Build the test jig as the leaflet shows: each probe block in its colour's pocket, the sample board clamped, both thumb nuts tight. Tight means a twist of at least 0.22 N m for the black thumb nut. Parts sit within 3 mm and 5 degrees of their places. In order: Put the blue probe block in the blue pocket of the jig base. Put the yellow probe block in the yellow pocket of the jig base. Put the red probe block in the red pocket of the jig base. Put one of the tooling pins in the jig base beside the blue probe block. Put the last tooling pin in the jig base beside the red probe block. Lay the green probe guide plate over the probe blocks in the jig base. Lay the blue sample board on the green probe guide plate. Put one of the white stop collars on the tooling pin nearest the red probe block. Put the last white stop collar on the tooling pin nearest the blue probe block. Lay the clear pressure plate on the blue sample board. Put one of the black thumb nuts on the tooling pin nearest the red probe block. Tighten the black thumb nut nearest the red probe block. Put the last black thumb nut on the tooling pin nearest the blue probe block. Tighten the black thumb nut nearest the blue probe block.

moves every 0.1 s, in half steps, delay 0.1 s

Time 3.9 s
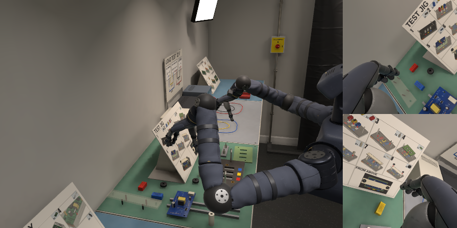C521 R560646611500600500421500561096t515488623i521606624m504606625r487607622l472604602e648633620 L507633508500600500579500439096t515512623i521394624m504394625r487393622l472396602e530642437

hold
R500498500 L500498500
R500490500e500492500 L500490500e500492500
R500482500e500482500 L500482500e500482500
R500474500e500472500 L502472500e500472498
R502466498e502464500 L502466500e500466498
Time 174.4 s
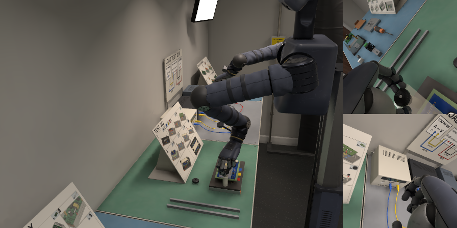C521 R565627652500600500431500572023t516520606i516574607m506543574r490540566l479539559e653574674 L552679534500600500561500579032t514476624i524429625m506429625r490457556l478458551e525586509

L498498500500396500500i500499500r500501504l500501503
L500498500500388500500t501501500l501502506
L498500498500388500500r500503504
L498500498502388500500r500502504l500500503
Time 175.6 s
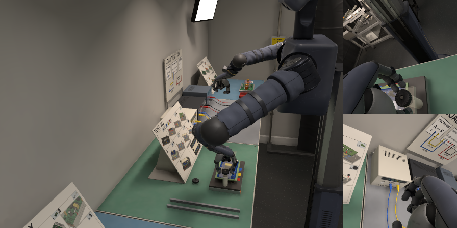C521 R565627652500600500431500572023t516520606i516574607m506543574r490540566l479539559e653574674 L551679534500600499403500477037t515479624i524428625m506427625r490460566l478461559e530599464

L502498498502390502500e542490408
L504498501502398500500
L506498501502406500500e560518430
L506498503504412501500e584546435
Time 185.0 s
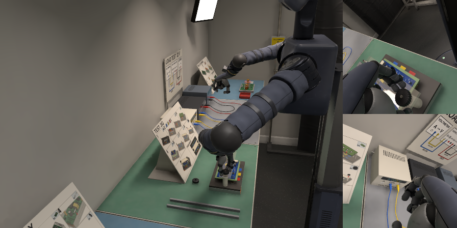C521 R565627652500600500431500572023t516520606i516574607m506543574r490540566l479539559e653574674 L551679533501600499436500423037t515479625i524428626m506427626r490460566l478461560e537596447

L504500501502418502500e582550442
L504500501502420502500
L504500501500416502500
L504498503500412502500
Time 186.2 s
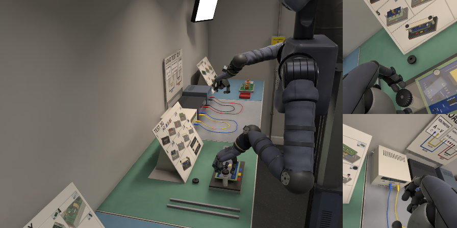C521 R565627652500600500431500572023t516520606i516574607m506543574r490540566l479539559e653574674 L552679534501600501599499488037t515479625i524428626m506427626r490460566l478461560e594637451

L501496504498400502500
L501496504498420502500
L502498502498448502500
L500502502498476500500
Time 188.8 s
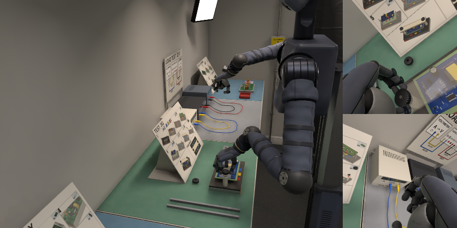C521 R565627652500600500431500572023t516520606i516574607m506543574r490540566l479539559e653574674 L552680534500600499592500460025t515473624i524434626m506434625r490459558l478460553e587632444

L502500500502610498500l500499499
L502500498502606498500r500499499
L502500498500598498500r499498499
L500500498500590498500
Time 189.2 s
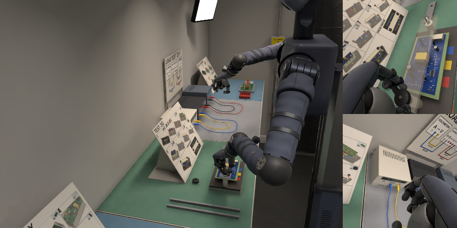C521 R564627652500600500431500572023t516520606i516574607m506543574r490540566l479539559e653574674 L552680534500600500535500406024t515473624i524434626m506433625r490458556l478458551e565614433

L500500498500586498500
L500500500500582498500
L500500500500582498500e430462548
L500500498500586498500t501488497i499508498m500506498
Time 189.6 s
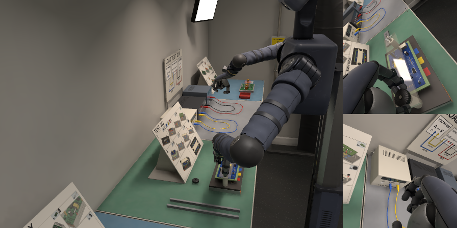C521 R565627652500600500431500572023t516520606i516574607m506543574r490540566l479539559e653574674 L552680534500600500472499404024t515473624i524434626m506434626r489457556l478458551e547602438

L500500498500592500500t501491497i499507498m500505498
L500500500500600500500t501489497i499508498m500506498
L500500500498606500500t501488497
L500500500498608500500t501490498i499507498m500505498
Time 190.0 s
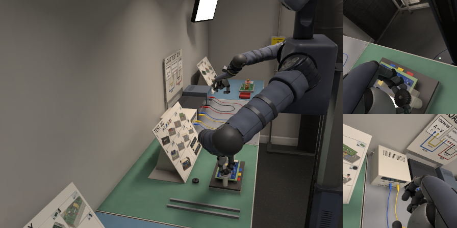C521 R565627652500600500431500572023t516520606i516574607m506543574r490540566l479539559e653574674 L552680534500600500418500443024t515473624i524434626m506434625r489457556l478458551e536600451

L498500500500610500500e463498599
L498500500500610500500
L500500500498610500500m500504499
L500500500498608500500e482490592
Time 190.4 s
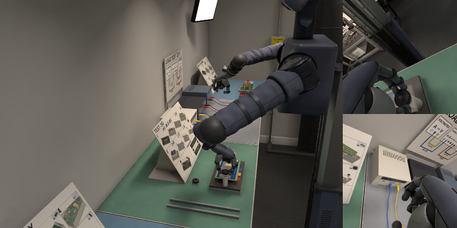C521 R565627652500600500431500572023t516520606i516574607m506543574r490540566l479539559e653574674 L552680534500600500402500520024t515473624i524434626m506434625r489457556l478458551e529600472

L500500500500608500500
L500500500500608500500
L500500500500608502500e494482572
L500500502500608502500
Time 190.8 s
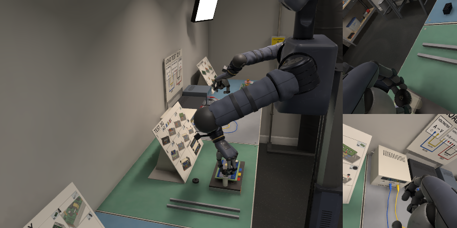C521 R565627652500600500431500572023t516520606i516574607m506543574r490540566l479539559e653574674 L552680534500600500447500585024t516473624i524434626m506434625r489457556l478458551e526598489

L500500502500608500500
L502500502500608500500t500488497m500505498
L502500500500606500500t500486497i498508498m500506498
L502500500500588500500t500486496i498509498
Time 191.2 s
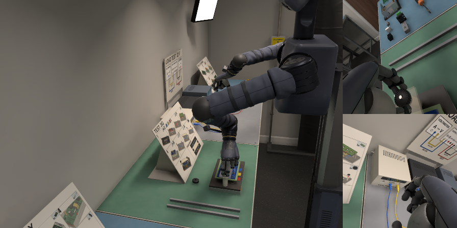C521 R565627652500600500431500572023t516520606i516574607m506543574r490540566l479539559e653574674 L552680534500600500535500594024t515473624i524434626m506434625r489457556l478458551e525591504

L502500500500566500500e497466536
L502500500500536500500t500488497i499508498m500505498
Lt499491498i499507498m500504498
hold
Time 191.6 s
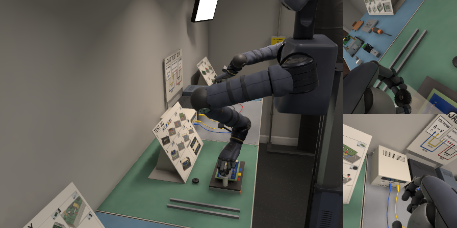C521 R565627652500600500431500572023t516520606i516574607m506543574r490540566l479539559e653574674 L552680534500600500569500572024t515473624i524434626m506434625r489457556l478458551e525587508

L500500500500500500500
Lt500493498i499505499m500504499
L502498500500498500500t500497500i500502500m500501500
L502498500500496500500t500501500i500499500m500499500
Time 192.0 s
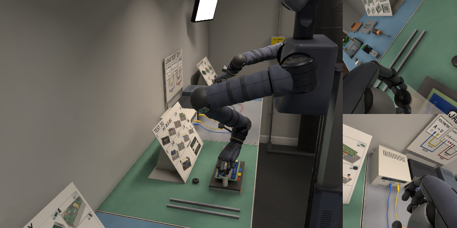C521 R565627652500600500431500572023t516520606i516574607m506543574r490540566l479539559e653574674 L552680534500600500569500572025t515473624i524434626m506434625r489457556l478458551e525587508

L500500500500490500500t500502500i500498500m500498500
L500500500500480500500t500503500i500497500m500497500
L500498500500458500500t500504500i500496500m500496500
L500498500500434500500i499495500m500496500r500502504l501502504
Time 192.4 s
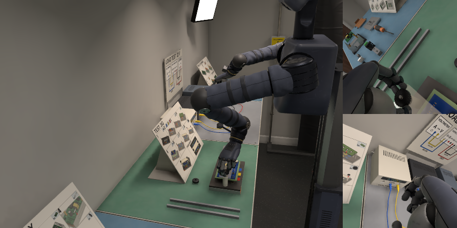C521 R565627652500600500431500572023t516520606i516574607m506543574r490540566l479539559e653574674 L552680534500600500563500577030t515475624i524431626m506431626r489457556l478458551e525588508

L498498500500412500500i499497500m500498500r500501504l500501503
L498498498500398500500i500499499r500502507l501502505
L498498498500392498500i500501499r500501504l500500503e499520451
L498498498500392498500r500500503l500500503
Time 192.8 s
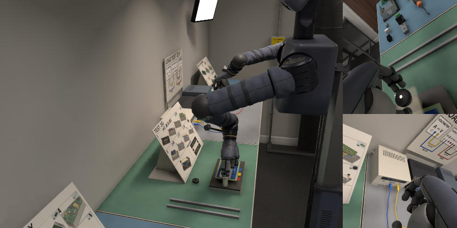C521 R565627652500600500431500572023t516520606i516574607m506543574r490540566l479539559e653574674 L552680534499600500507500600036t515478624i524427626m506428626r490459560l478460555e525593501

L498498500500392500500r500500502l500500502
L500500498500392500500r500500502
L500500498500392500500r500500502l501500501e507512420
L498500498502392500500r500500502l501500501
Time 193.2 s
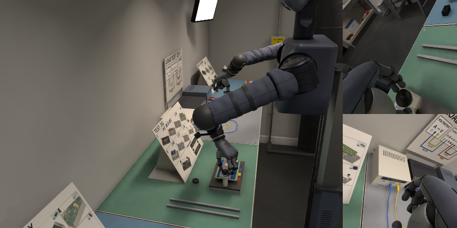C521 R565627652500600500431500572023t516520606i516574607m506543574r490540566l479539559e653574674 L552679534500600499432500574036t515478624i524428625m506428626r490459564l478460558e526597487

L498500498502392500500
L501500496502396500500r500501501e522504405
L502500498502412500500l500501501
L502500500502434498500
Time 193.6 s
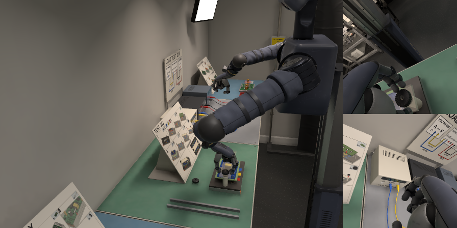C521 R565627652500600500431500572023t516520606i516574607m506543574r490540566l479539559e653574674 L551679534500600499400500494036t515478624i524428625m506428626r490460566l479461559e530598464

L502504500502464500500
L500506500500488500500
hold
hold
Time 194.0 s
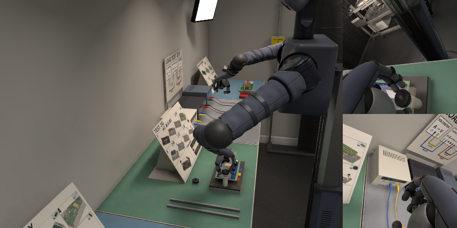C521 R565627652500600500431500572023t516520606i516574607m506543574r490540566l479539559e653574674 L551680534500600499404500471036t515478624i524428625m506428626r490460566l478461560e532599460

hold
L502500498
hold
hold
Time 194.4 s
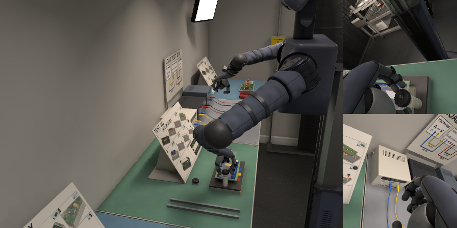C521 R565627652500600500431500572023t516520606i516574607m506543574r490540566l479539559e653574674 L552680534500600499404500471036t515478624i524428625m506428626r490460566l478461560e532599460

Lt500495500i500504500m501506500
hold
Lt500495500i500504500m500506500
L500500500t500495500i500504500m500501499
L500500500500516500500t500501500i500504500
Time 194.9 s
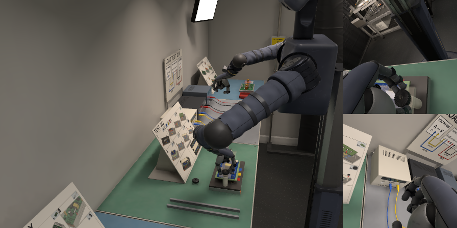C521 R565627652500600500431500572023t516520606i516574607m506543574r490540566l479539559e653574674 L552680534500600499404500471028t515475625i524431625m507432626r490460566l478461560e532599460

L500500500500544500500t500498499i499500500m500502499e484498542
L500500502500572500500t501490497i499503499m500506498r500500499l501499499
L498500502500590500500t501482495i499506498m500509497r500500497l501500497
L500500502500600500500t501478493i499510497m499512496l501500497e479492590
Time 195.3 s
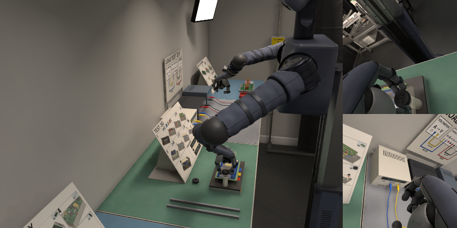C521 R565627652500600500431500572023t516520606i516574607m506543574r490540566l479539559e653574674 L552680534500600500400500501026t516474624i523433625m506433625r490460566l479461560e529599468

L500500502500604502500t500479494r500500497l501500497
L500500502500594502500t499480494r500500497l501499497
L500500502500576500500t498480494r500500497
L500500502500562500500t497480494r500500497l500500498e495488550
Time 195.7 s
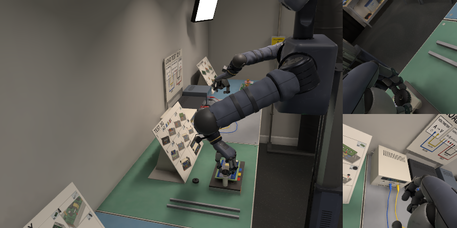C521 R565627652500600500431500572023t516520606i516574607m506543574r490540566l479539559e653574674 L551680534500600500426500567023t518472624i523434625m505434625r490460562l479461556e526598485

L502500502500558500500r500499497l500500498
L502500502500558502500
L502500500500558502500
L502500500500558500500t496480494r500499498l500499499
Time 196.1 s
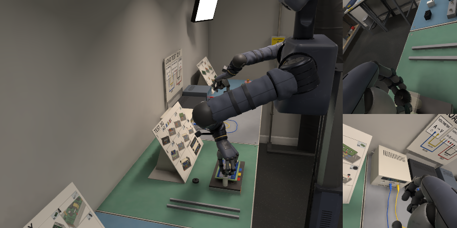C521 R565627652500600500431500572023t516520606i516574607m506543574r490540566l479539559e653574674 L551680534500600500462500593023t518472624i523434625m505434625r490460559l479460553e526595494

L502500502500558500500
L502500502500558500500t494480494m501510497l500499499
L500500500500558500500t493481493r500499499l500499499
L500500500500558500500
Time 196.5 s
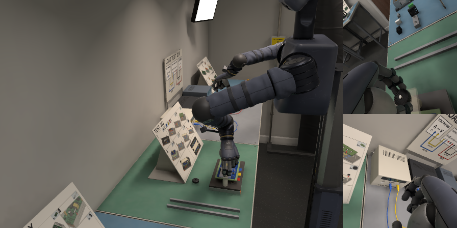C521 R565627652500600500431500572023t516520606i516574607m506543574r490540566l479539559e653574674 L552680534500600500504500600023t520471624i523433625m505434625r490459557l478459552e526593500

L502500500500558502500t491481493r500499499e498480530
L502500500500546502500
L500500502500524500500t489481493r499499499
hold
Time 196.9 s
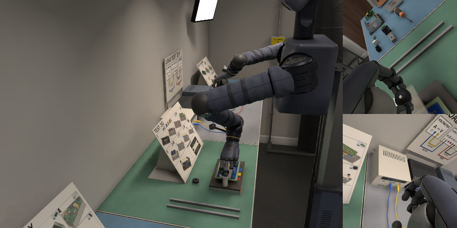C521 R565627652500600500431500572023t516520606i516574607m506543574r490540566l479539559e653574674 L552680534499600500542500591023t521471624i523433625m506435625r490458556l478458551e525590505

Lt487481493i500511497
hold
Lt494491498i500505499m500505499
Lt501500500i499500500m500501500
Lt500502500i499498500m500499500
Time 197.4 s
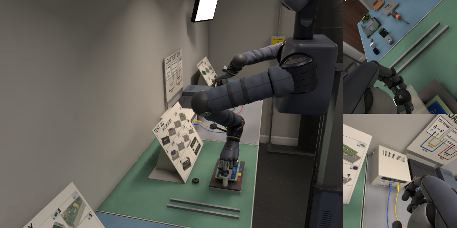C521 R565627652500600500431500572023t516520606i516574607m506543574r490540566l479539559e653574674 L552680534500600500544500590023t521471624i524433625m505434626r489457556l478458551e525590506

Lt499503500i499497500m500497500
Lt499504500i500497500m500496500
L500500500t498507500i500494500m501493499r500501502l500501501
Lt496506500i501496500m501494499r501503503l500501503
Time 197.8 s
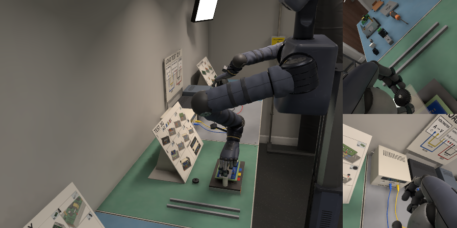C521 R565627652500600500431500572023t516520606i516574607m506543574r490540566l479539559e653574674 L552680534500600500544500590031t521475624i523429625m505430626r489457556l478458551e525590506

Lt495504500i501498500r500502506
Lm500499500r500501504l501502506
Lt498501500l501500503
Lt499501500r500500502l500499503
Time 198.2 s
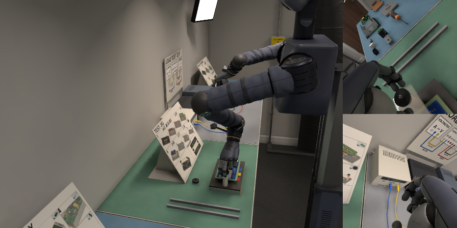C521 R565627652500600500431500572023t516520606i516574607m506543574r490540566l479539559e653574674 L552680534500600500545500590040t516480624i524426625m506425625r490460562l478461556e525590506

Lr500500502l500500502
Lt499500500r500500502l501501503
Lr500500502l501501502
Lr500500502
Rt501500501i500501502m500500501
Rt501496509i500507511m499501512 Lr500500501
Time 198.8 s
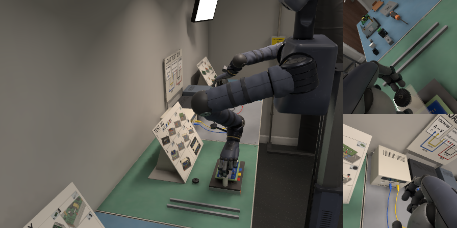C521 R565627652500600500431500572023t516520606i516574608m506543574r490540566l479539559e653574674 L552680534500600500545500590040t515481624i524426625m506425625r490460565l479461560e525590506

Rt503485516i501519517m499513534
Rt499474515i505526513m499544546
Rt499474508i507521505m501557536
Rt498484501i504508500m501541515
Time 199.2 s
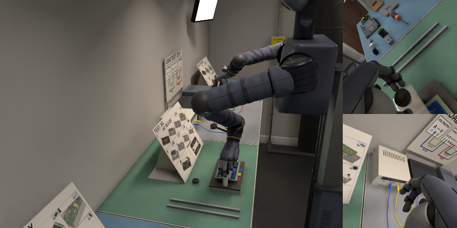C521 R565627652500600500431500572070t517499624i519599625m505570619r490540566l479539559e653574674 L552680534500600500545500590040t515481624i524426625m506425625r490460566l479461560e525590506

Rt498494499i503504499m501523501
Rt499498499m501510499
hold
Rm500503500
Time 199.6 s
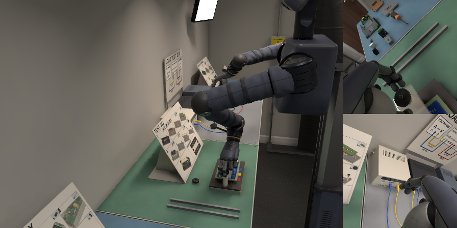C521 R565627652500600500431500572096t515489623i523606624m506605625r490540566l479539559e653574674 L552680534500600500545500590040t515481624i524426625m506425625r490460566l479461560e525590506

hold
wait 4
R489510484500496500500t500514501i500488501m500491500 L500480500500496500500
R478522467500490500500t500518501i500484501m500488500 L500460498500488500500
R467534451500484500500t500516501i500486501m500488500 L495454495500470500500
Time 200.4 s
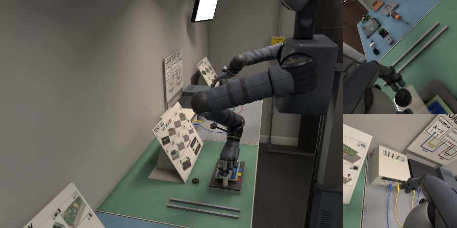C521 R564628651500600500430500571096t515491623i523602625m506604625r490540566l479539559e652577674 L552679534500600500544500590040t515481624i524426625m506425625r490460566l479461560e525589506

R463542438500480500500t500514500i500488500m500488500 L490456488500454500500
R463546418500472500500t500512500i500488500m500488500 L482460478500442500500
R467548404502466500500t500506500i500490500m500488500 L477466471500436500500
R469548398502460500500t500504500i500495500m500494500 L478472467500432500500
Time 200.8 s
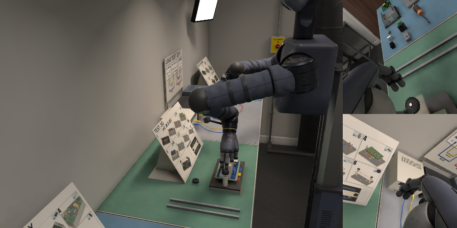C521 R556637638500600500420500560057t515512624i523583625m506587625r490540566l479539559e643596669 L550669532499600500514500599040t515481624i524426625m506425625r490460566l479461560e522585498

R466550400500456500500i500497500m500495500 L479474470500432498500
R462552403498454502500t500502500i500498500m500498500 L479474472500432498500
R459554405498452502500t500512499i500493499m500493499r500500498l500500499e455544467 L479476474500432500500
R459554405500448500500t500503500i500498500m500498500r499500500l500499500e451536466 L481478474500432500500e505486434
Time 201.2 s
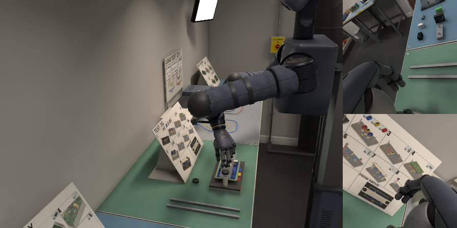C521 R549647616500600500405500532047t515516624i523577625m506579625r490540566l479539559e633610661 L545663526500600500464500593040t515481624i524426625m506425625r490460566l479461560e521583483

R459554405500448500500t500498500i500502500r500500501e450534464 L481480474500432500500e507484434
R459554405500448502500r500500501l500500501e450532462 L481480474500432500500
R459556405498450502500e446528461 L481480474500432500500
R459554405498450502500 L482480476500432500500
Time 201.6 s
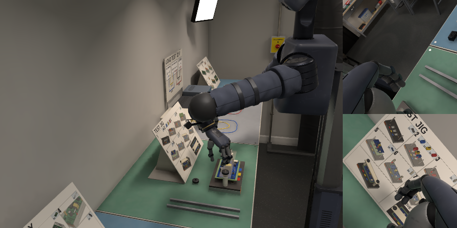C521 R539659596500600501400500494044t515518624i523577625m506577625r490540566l479539559e622618654 L541658520500600500423500564040t515481624i524426625m506425625r490460566l479461560e522580468

R459554407498452500500 L482482476500432500500
R459554407500454500500 L482482476500432498500
R459556407500458502500 L482482476500432498500
R460556409498462502500 L482482476500432500500e534480431
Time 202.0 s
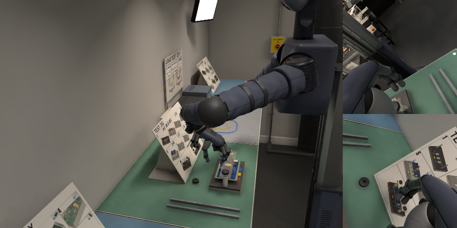C521 R530671575500600501409501459045t515517624i523577625m506577625r490540566l478539560e608623644 L537654515500600499402500517040t515481624i524426625m506425625r490460566l479461560e527578453

R462554413498466500500 L484482477500432500500
R465548426498474500500 L484482477502432500500
R473544440498482500500 L484482477502432500500
R483542460498488502500 L484482477500432500500
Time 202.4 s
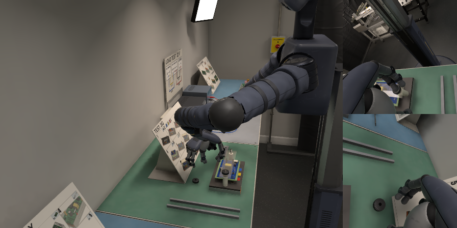C521 R522683557500600501422501437045t515517624i523577625m506577625r490540566l478539560e595625630 L533650510501600500406500466040t515481624i524426625m506425625r490460566l479461560e535575438

R492536478500494502500 L484482479500432500500
R497522493 L486480479500432500500
L484480479500432500500
L482482476500432502500
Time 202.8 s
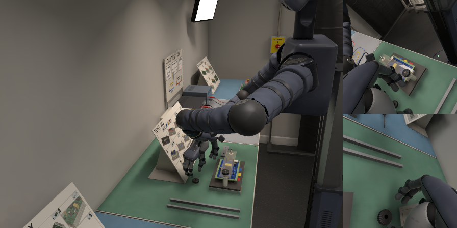C521 R519690550500600500426500432045t515517624i523577625m506577625r490540566l478539560e591626623 L529646505501600500434500425040t515481624i524426625m506425625r490460566l479461560e547572425

L482482476500432502500
L482482476500432500500
L482482476500432500500
L482480476500432500500
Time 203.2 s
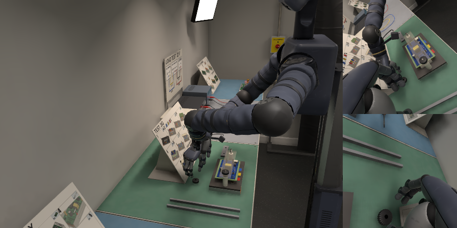C521 R519690550499600500426500432045t515517624i523577625m506577625r490540566l478539560e591626623 L525642500500600500480500402040t515481624i524426625m506425625r490460566l479461560e559568416

L483478474502432500500
L483478474502432500500
L481480474500432500500
L479478474500430500500
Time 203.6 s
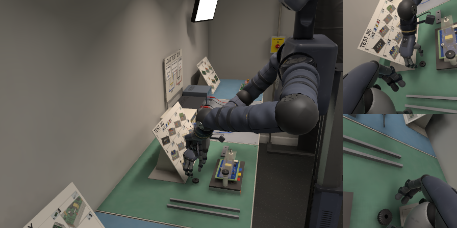C521 R519690551499600500426500433045t515517624i523577625m506577625r490540566l478539560e591626623 L521637494500600500536500407040t515481624i524426625m506425625r490460566l479461560e572564409

L477476471500430500500
L475474469500432500500
L475474469500434500500
L477476469500442500500
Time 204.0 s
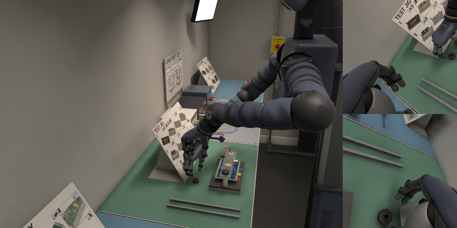C521 R519690551499600500426500433045t515517624i523577625m506577625r490540566l478539560e591626623 L516633488500600500573500432040t515481624i524426625m506425625r490460566l479461560e577563408

L477478471500450500500e504506499
Re495496503 L480480476498462500500
L485484481498472500500
L492492490500484500500
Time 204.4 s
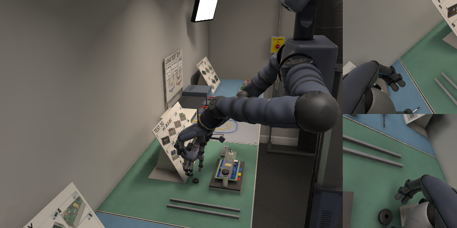C521 R519690551500600500426500433045t515517624i523577625m506577625r490540566l478539560e591626624 L511628482500600500593500463040t515481624i524426625m506425625r490460566l479461560e578563407

hold
hold
hold
L500500500
R500508500
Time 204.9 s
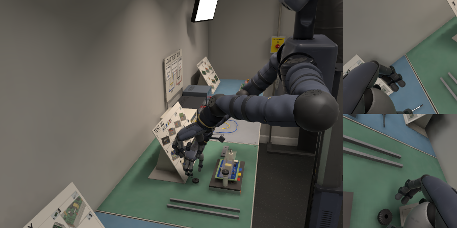C521 R519690551499600500426500433045t515517624i523577625m506577625r490540566l478539560e591626624 L510627481500600500595500469040t515481624i524426625m506425625r490460566l479461560e578562407

R502524500
R502536500
R502542500
R502538500
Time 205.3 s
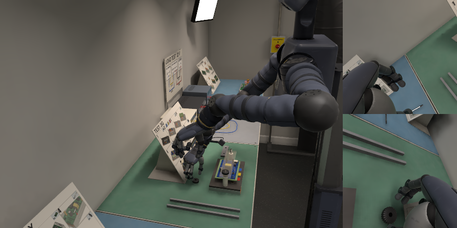C521 R519695551500600500426500433045t515517624i523577625m506577625r490540566l478539560e591627622 L510627481500600500595500469040t515481624i524426625m506425625r490460566l479461560e578562407

R500530500
R500520500
hold
hold
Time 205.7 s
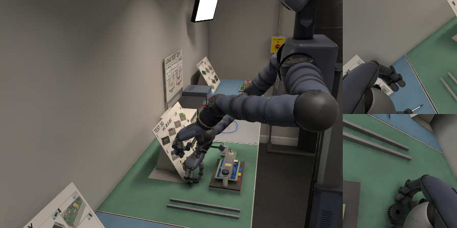C521 R520701551500600500426500433045t515517624i523577625m506577625r490540566l478539560e592628620 L510627481500600500595500469040t515481624i524426625m506425625r490460566l479461560e578562407

hold
Rt500505500i500495500m500495500
hold
Rt500505500i500495500m500495500
Rt500504500i500495500m500495500
